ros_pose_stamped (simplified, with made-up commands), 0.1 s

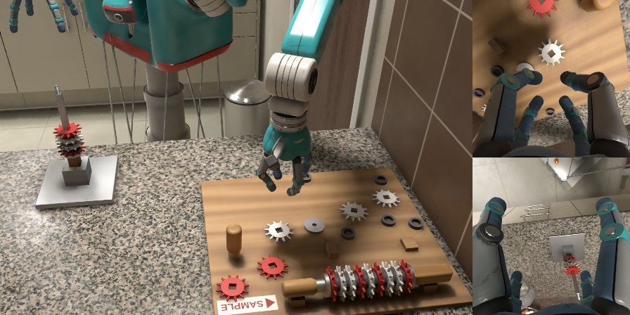R 349 60 1178, 0 0 -100, 0 100 0, 126, tips 0 -73 123, 72 0 123, 0 72 123, -72 0 123. L 247 690 1008, -2 0 -100, 93 -37 -1, 35, tips 0 24 123, 24 0 123, 0 -24 123, -24 0 123. Base. Camera 801 1115 1568, -57 -57 -59, -70 71 0
right_pose: {position: {x: 0.3490, y: 0.0603, z: 1.1782}, orientation: {x: 0.000, y: -1.000, z: 0.000, w: 0.001}}
right_gripper: {position: 0.1261}
right_thumb: {thumb_x: 0.0000, thumb_y: -0.0726, thumb_z: 0.1232}
right_index: {index_x: 0.0724, index_y: 0.0000, index_z: 0.1233}
right_middle: {middle_x: 0.0000, middle_y: 0.0724, middle_z: 0.1233}
right_ring: {ring_x: -0.0724, ring_y: 0.0000, ring_z: 0.1233}
left_pose: {position: {x: 0.2470, y: 0.6901, z: 1.0083}, orientation: {x: -0.827, y: -0.562, z: 0.007, w: 0.003}}
left_gripper: {position: 0.0350}
left_thumb: {thumb_x: 0.0000, thumb_y: 0.0244, thumb_z: 0.1235}
left_index: {index_x: 0.0238, index_y: 0.0000, index_z: 0.1233}
left_middle: {middle_x: 0.0000, middle_y: -0.0240, middle_z: 0.1231}
left_ring: {ring_x: -0.0242, ring_y: 0.0000, ring_z: 0.1233}
base: {forward: 0.0000, left: 0.0000, turn_left: 0.000}

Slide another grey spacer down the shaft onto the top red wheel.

right_pose: {position: {x: 0.3494, y: 0.0603, z: 1.1781}, orientation: {x: 0.000, y: -1.000, z: 0.000, w: 0.001}}
left_pose: {position: {x: 0.2174, y: 0.7320, z: 0.9920}, orientation: {x: -0.817, y: -0.576, z: 0.003, w: 0.004}}
left_gripper: {position: 0.0352}
left_thumb: {thumb_x: 0.0000, thumb_y: 0.0249, thumb_z: 0.1235}
left_index: {index_x: 0.0237, index_y: 0.0000, index_z: 0.1233}
left_middle: {middle_x: 0.0000, middle_y: -0.0237, middle_z: 0.1233}
left_ring: {ring_x: -0.0245, ring_y: 0.0000, ring_z: 0.1234}
base: {forward: 0.0001, left: 0.0001, turn_left: 0.000}
